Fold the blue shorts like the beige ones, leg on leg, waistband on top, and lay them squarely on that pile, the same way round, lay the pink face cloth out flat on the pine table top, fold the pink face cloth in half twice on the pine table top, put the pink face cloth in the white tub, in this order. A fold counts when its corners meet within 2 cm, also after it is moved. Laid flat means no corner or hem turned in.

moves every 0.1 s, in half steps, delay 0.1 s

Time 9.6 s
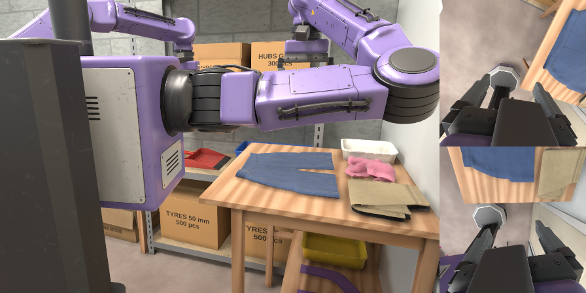C516 R552522437500600500598500482094e570509366 L473533511500600500598500482094e409472457

hold
L497502492
L496506481
L492512461
L488520438
L484526416
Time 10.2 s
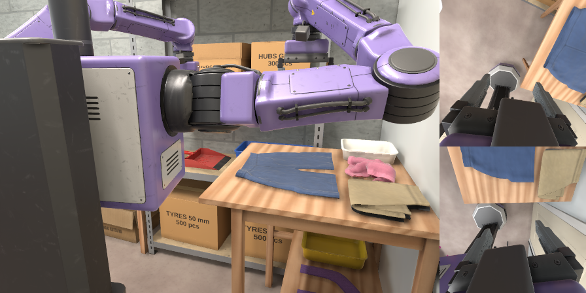C516 R552522437500600500598500482094e570509366 L473534509500600500598500482094e408470456

L481532401
L479534395
L479534397
L481530411e475466464
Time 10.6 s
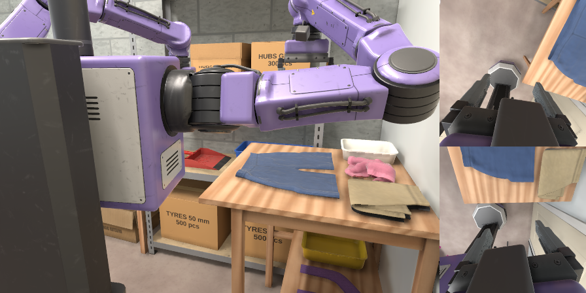C516 R552522437500600500598500482094e570509366 L470538495500600501598500482094e403462449

L486522432
L490514455
L495508476
hold
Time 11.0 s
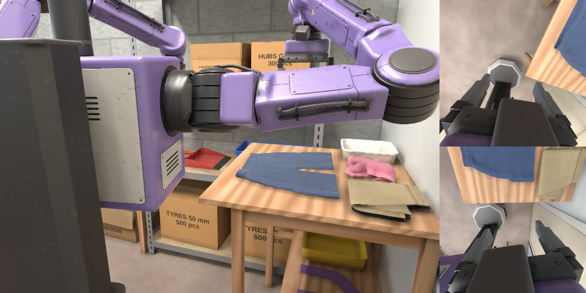C516 R552522437500600500598500482094e570509366 L468542483500600501598500482094e400457444

hold
L499500498
hold
hold
B501500504
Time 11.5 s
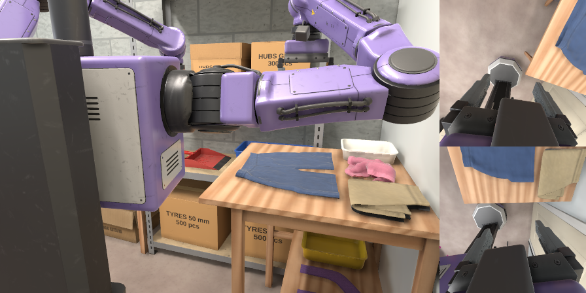C516 R552522437500600500598500482094e570509366 L468543482500600500598500482094e400457444

B505500514
B511500529
R497500507 B516501543
B520501556
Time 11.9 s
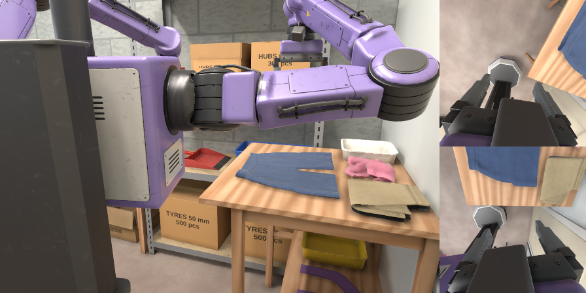C516 R550522445500600501599500487094e571509373 L463542485500600501599500487094e398457444

L496502505 B524501565
L496500501 B527502571
B528502576
R497500502 B528502578
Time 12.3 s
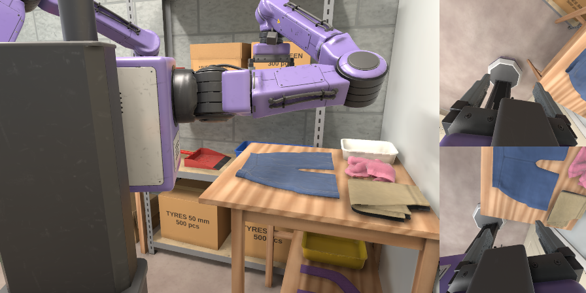C516 R535522476500600500600500506094e570509407 L443542499500600500600500506094e387457446

B527502575
B526502571
B524502563
B520501553
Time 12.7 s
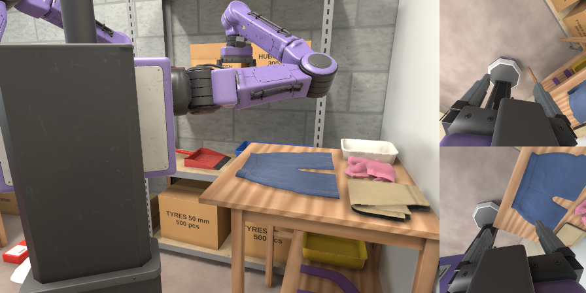C516 R513522507500600500596500527094e562509448 L418543509500600500596500527094e375457445

R502498496 B515501541
B510501527
B505500513
R505498494 L505498497 B505500503
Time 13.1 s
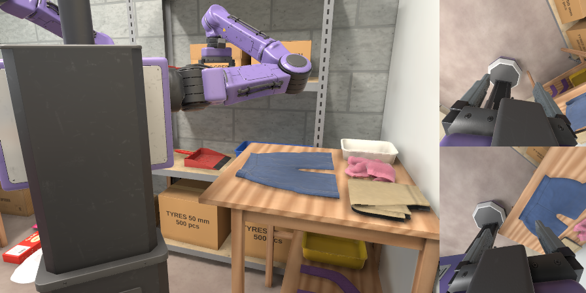C516 R499522520500600500593500538094e553509470 L404543512500600500593500538094e368457443

B513500500
B524500500
L497504510 B535500499
R494504512 B545500499
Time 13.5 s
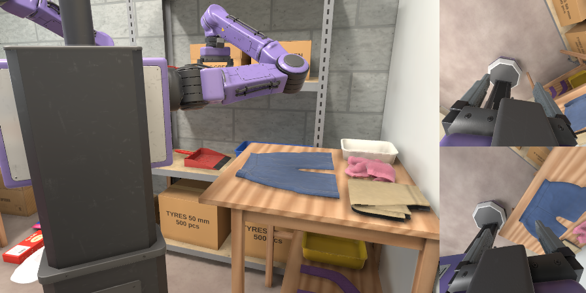C516 R498522525500600500593500538094e551509475 L403542517500600501593500538094e366457447

B554500499
B561500499
B565500499
B569500499
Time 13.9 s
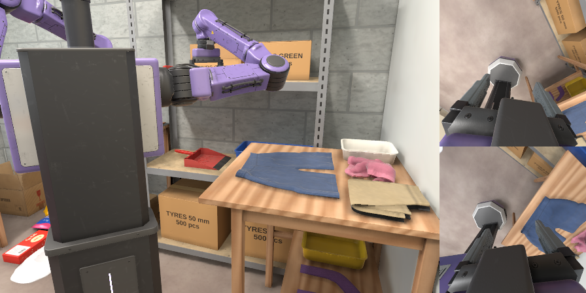C516 R489522547500600500593500538094e543509494 L394542539500600500593500538094e358457467

B570500499
B570500500
B567500500
B563500500
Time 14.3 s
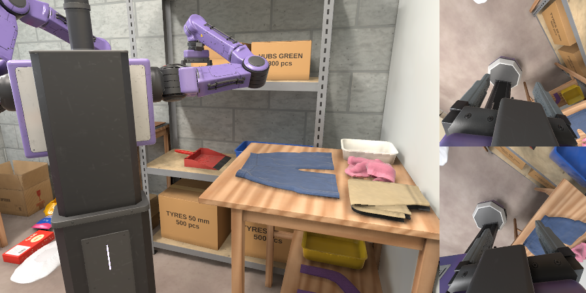C516 R478522574500600500593500538094e532509521 L383543566500600500593500538094e347457494

B557500500
B550500500
B540500500
B530500500
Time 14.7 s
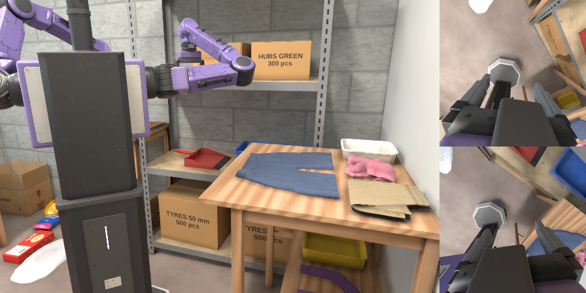C516 R469522596500600500593500538094e523509543 L374543588500600500593500537094e338457517

B519500500
hold
hold
hold
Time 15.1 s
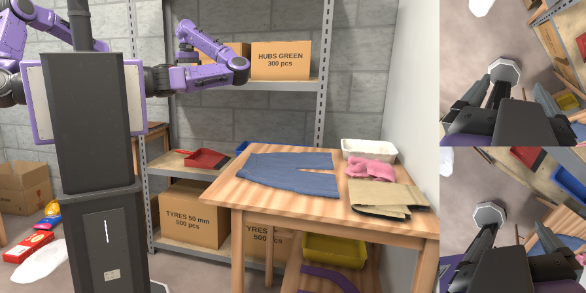C516 R467522602500600500593500537094e520509551 L372543594500600500593500537094e335457525

hold
hold
hold
hold
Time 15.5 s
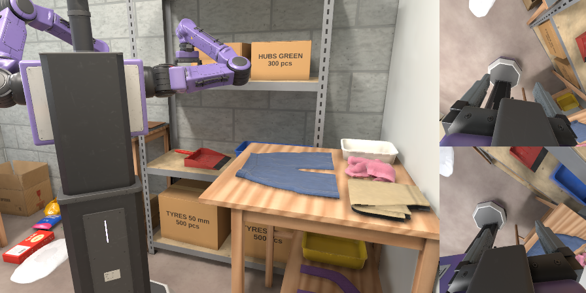C516 R467522601500600500593500537094e520509551 L372543594500600500593500537094e335457525

hold
hold
hold
hold
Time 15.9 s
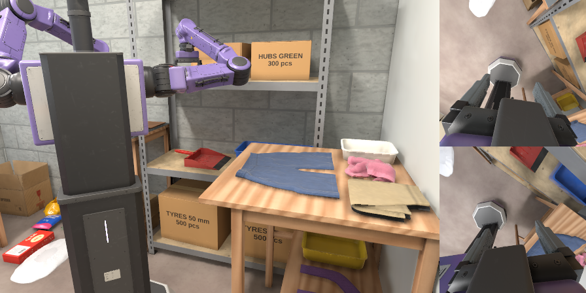C516 R467522601500600500593500538094e520509551 L372542593500600500593500537094e335457525

B500500499
B501500496
B503500491
B505500485
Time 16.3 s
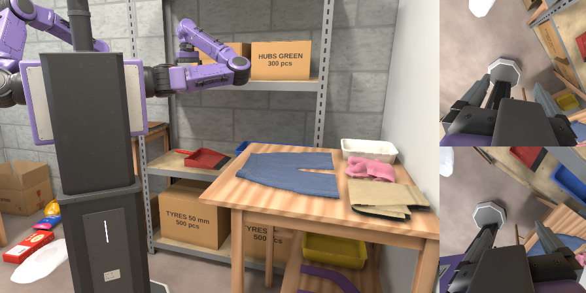C516 R467522601500600500593500537094e520509551 L373542594500600500593500537094e335457525

B506500480
B507500476
R502500499 B508500471
L502500499 B510500467
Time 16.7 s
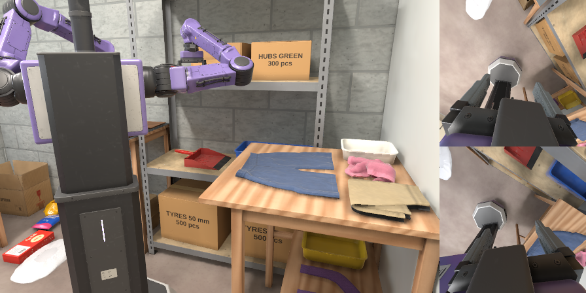C516 R473522599500600500595500531094e522509547 L378543598500600500595500531094e336457530

B512500462
B513499458
B514499453
R502500499 B515499449
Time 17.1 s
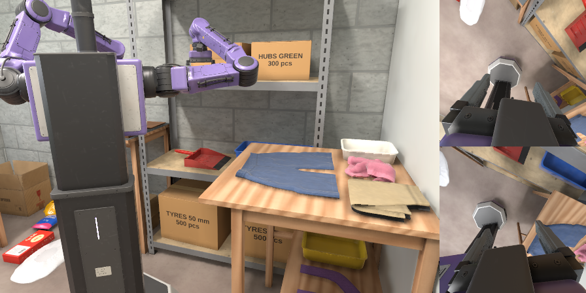C516 R483522595500600500598500520094e526509538 L389543604500600500598500520094e339457541

L502498499 B517499446
B518499442
B519499438
B520499434
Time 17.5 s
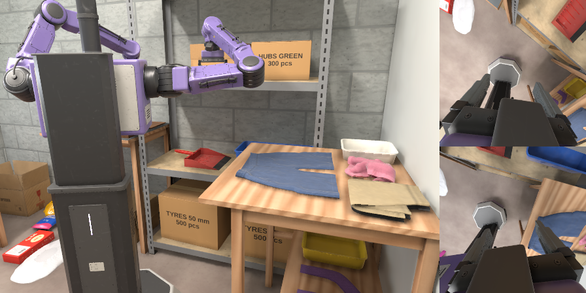C516 R497522587500600500600500505094e530509524 L405542611500600500600500505094e346457557

B521499431
B522498428
B523498425
B524498423
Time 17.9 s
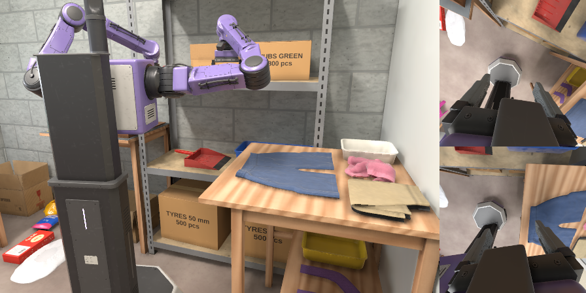C516 R512522574500600500599500484094e531509506 L427542616500600500599500484094e358457574

B525498421
B525498418
R500500497 L502500499 B526498416
R500500497 B526498414
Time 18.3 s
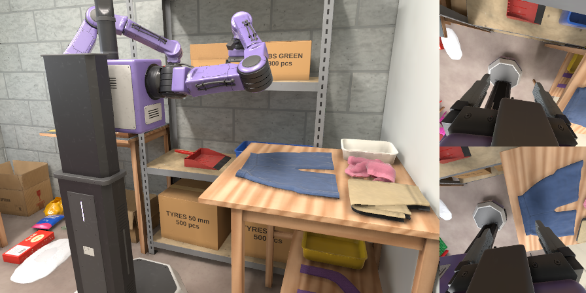C516 R525522556500600500592500462094e529509485 L453543617500600500592500462094e375457592

B527498413
B527497411
B528497410
B528497410
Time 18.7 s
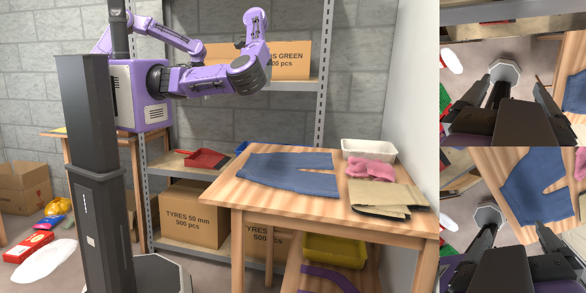C516 R535522532500600500580500439094e520509464 L481543610500600500579500439094e399457606

B528497412
B527497411
B527497411
B528497411
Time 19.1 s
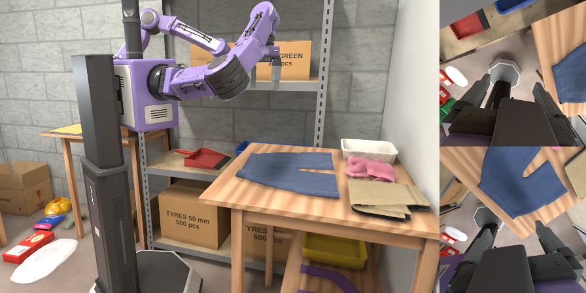C516 R539522507500600500561500421094e506509445 L506543596500600500561500421094e426457613

B528497411
B527497412
B526497413
B526497415
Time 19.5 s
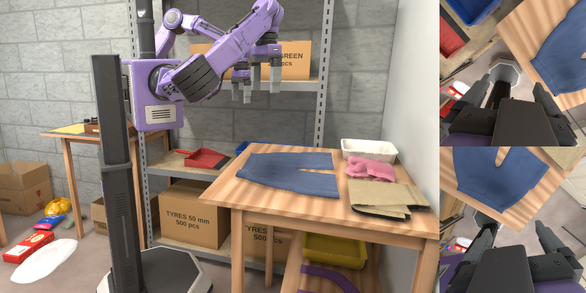C516 R535522482500600500538500408094e488509430 L527543576500600500538500408094e455457613

B526497416
B526497418
B525497420
B524497423
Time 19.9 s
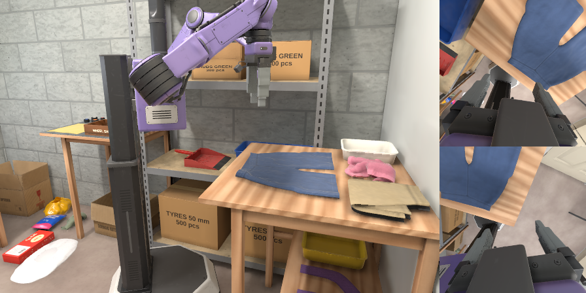C516 R526522459500600500514500401094e467509421 L542543553500600500514500401094e481457607

B522497426
B522498429
B521498432
B520498434
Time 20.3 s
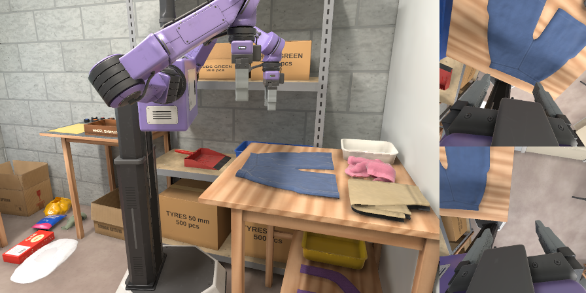C516 R514522442500600500493500400094e448509417 L549542530500600500493500400094e502457595

L501500502 B519498437
B518498441
B517498446
R501500502 B515498450
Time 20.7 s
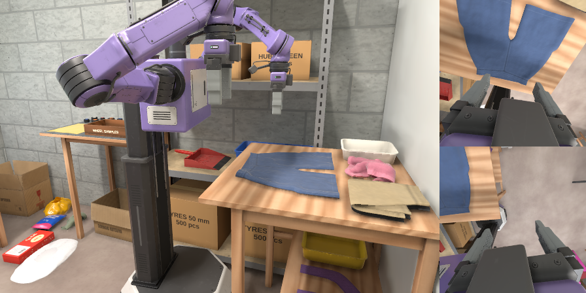C516 R501522429500600500474500403094e431509417 L552543510500600500474500403094e518457582

B514498454
B513498457
L500500503 B512498461
B511498466
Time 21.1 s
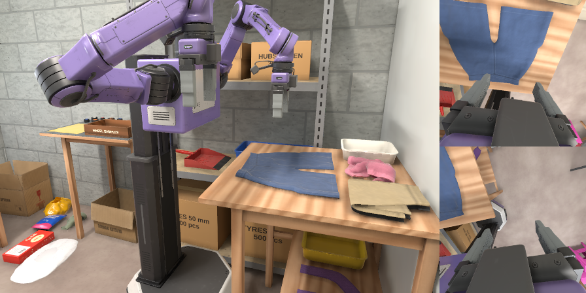C516 R490522422500600500461500408094e418509420 L551542495500600500461500408094e528457571

B509498471
R501498502 B507498475
B506498479
B505499483
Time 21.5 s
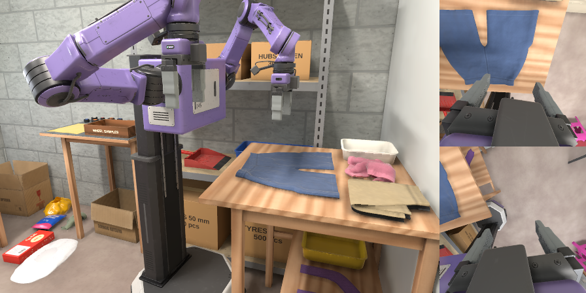C516 R483522418500600500454500411094e411509422 L550543486500600500454500411094e533457563

R501500502 L501500502 B503499488
R503500500 B502499492
hold
hold
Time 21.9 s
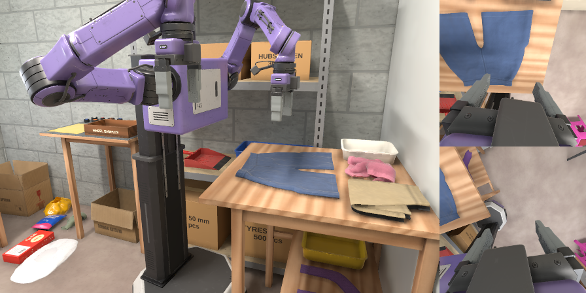C516 R480522417500600500451500413094e408509423 L550543483500600500451500413094e535457560

hold
B500500500
L507502503
L524508510498498501500
L556520524500496503500e516504508
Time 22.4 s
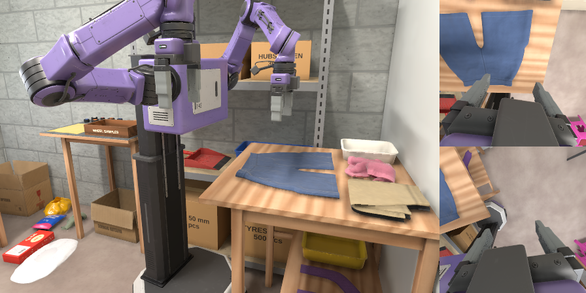C516 R480522417500600500451500413094e408509423 L550543483500600500451500413094e535457560

L594536544498494504500e525506514
L633552567497492507500e534508517
L664568597496488505500e546512527
L684580629496486505500e552514532
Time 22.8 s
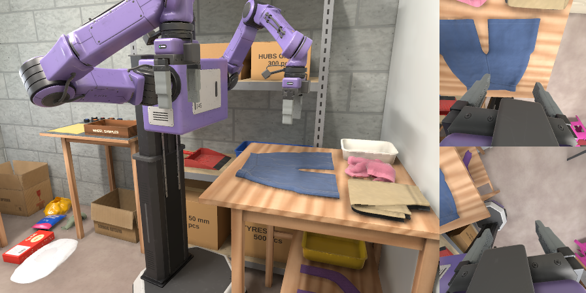C516 R480522417500600500451500413094e408509423 L561547488498600499453498412094e539458561

L693590662497484502500e555518537
L689594692497484500500e556520541
L673594711499484496500e552520542
L647588719503484493500e546520541
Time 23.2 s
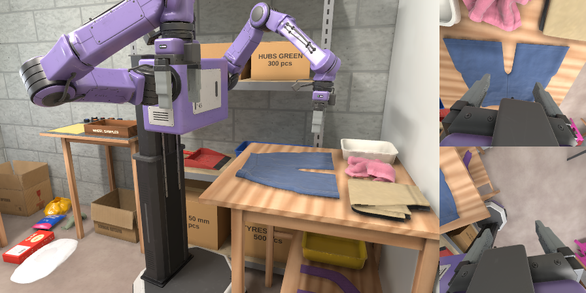C516 R481522417500600500451500413094e408509423 L590560510495600497461495408094e547460567

L618576713505486494500e538518537
L588562690507488493500e532516531
L559546649508490494500e523512523
L536528599e514506512
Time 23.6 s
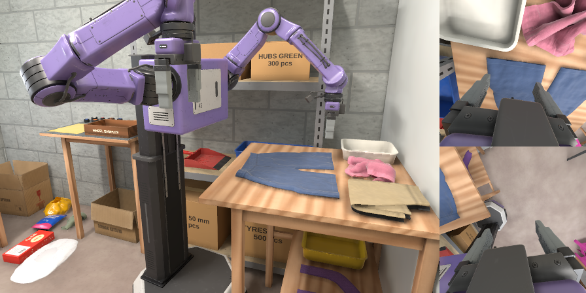C516 R481522417500600500451500413094e408509423 L610573542498600497468497405094e555463574

hold
hold
hold
L500500503
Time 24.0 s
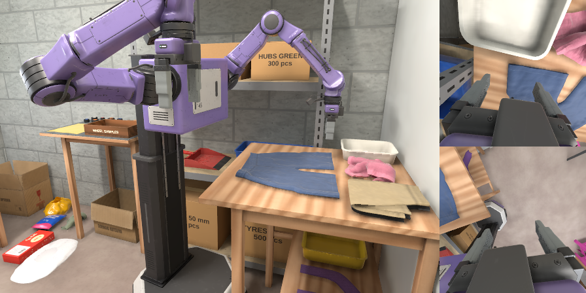C516 R481522417500600500451500413094e408509423 L614576555499600500470500405094e556464575

hold
hold
R506502508
R513506518
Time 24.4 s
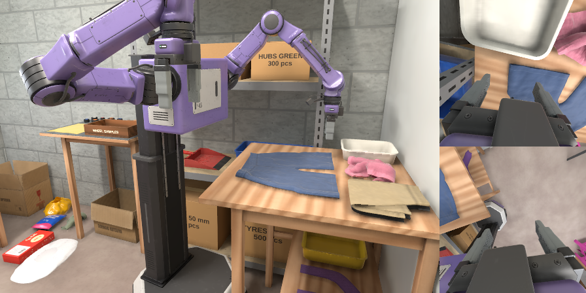C516 R481522417500600500451500413094e408509423 L614576555500600500470500405094e556464575

R525512532500498500500
R535518546500498500497
R549524566
R559528581500498500500
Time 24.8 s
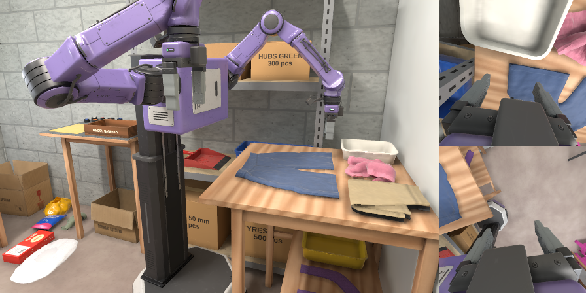C516 R484524422500600500452500412091e410510421 L614576555500600500470500405094e556464575

R568534596500496500500e580520461
R573538607500496500497e590510461 Le502500499
R576540615502496499500e596496466
R574542619502496499500e609492470
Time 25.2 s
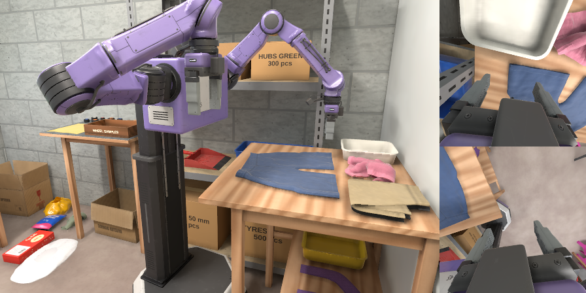C516 R494530437499600500453500412088e421513415 L614576555500600500470500405094e556464575

R571542621500496500500
R568544624500494500496
R563544624
R560546627500494497497e639510495
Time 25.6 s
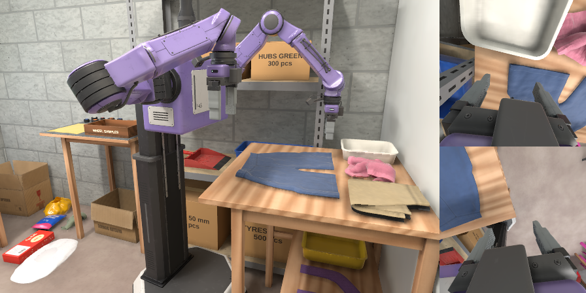C516 R505536455499600499455499411084e439511411 L614576555500600500470500405094e556464575

R554548628500494497500e645514508
R551548631503492498497e650522522
R549548632503492498500e649518534
R549550632502490499497e649524544
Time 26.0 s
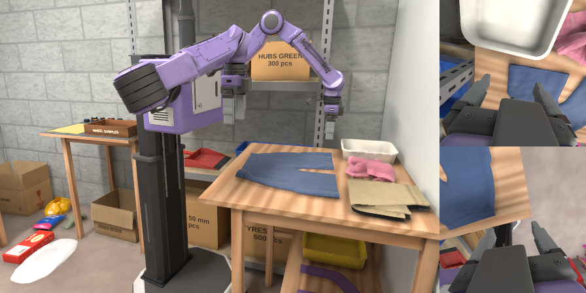C516 R514544475499600499458499409078e461512412 L614576555500600500470500405094e556464575

R547550633502490499500e646524558
R546552634502490499497e640524570
R543552634502492499500e631528581 Le500504500
R543552634502492499497e622530593
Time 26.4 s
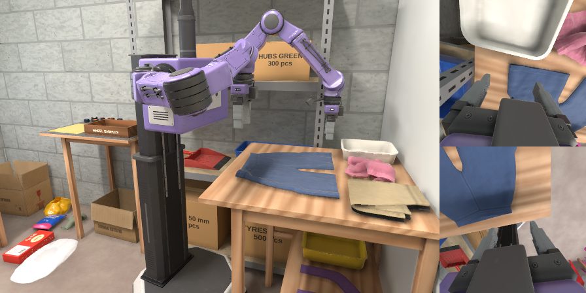C516 R521551495499600499463499407072e484515420 L614576555500600500470500405094e556464575

R541552635502492499500e612536600
R541552635502492499497e600538603
R540554636502492499500e589540609
R540554633502492499496e579538618
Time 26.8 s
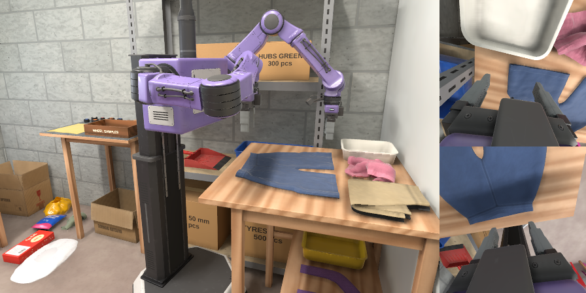C516 R527560516499600499467499406066e503520435 L614576555500600500470500405094e556464575

R539554634e567540619
R539554632502496499497e555540620
R536552624e543540616
R533548616e531540610
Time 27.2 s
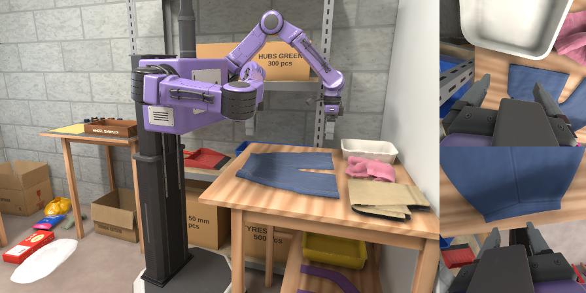C516 R533568536499600499470499405059e514525453 L614576555500600500470500405094e556464575

R527544601
R523536584503500498497
R518528563
R515520546
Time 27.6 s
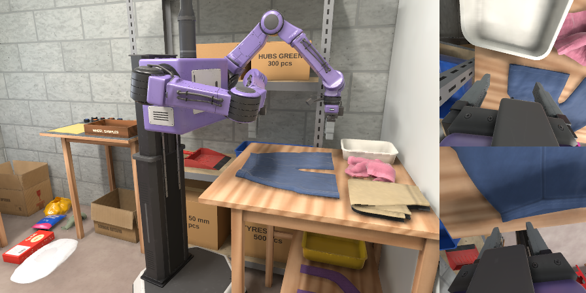C516 R536574552499600499470499405056e518530470 L614576555500600500470500405094e556464575

R510512527
hold
hold
hold
